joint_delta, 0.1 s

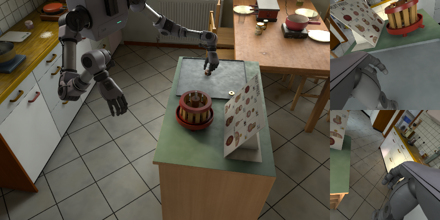R joints 24 36 124 31 -107 26, 500 -401 1168, 0 0 -100, 99 -17 0, 60, tips 15 9 125, 24 84 126, 5 84 125, -14 84 121, -36 84 110. L joints 16 37 72 72 -76 -46, 480 444 871, -16 -20 -97, -81 59 1, 41, tips 15 -8 125, 24 -85 126, 5 -43 74, -11 -40 66, -27 -38 59. Torso joints 784. Base. Camera 1196 -955 1929, -46 58 -67, 80 60 -3

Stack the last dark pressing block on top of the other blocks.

R501499500499499499499t500500500i500500500m500499500r500499500l500500500 L521529399540513426499i500500500m500500500r500500500l500500500 B500500500
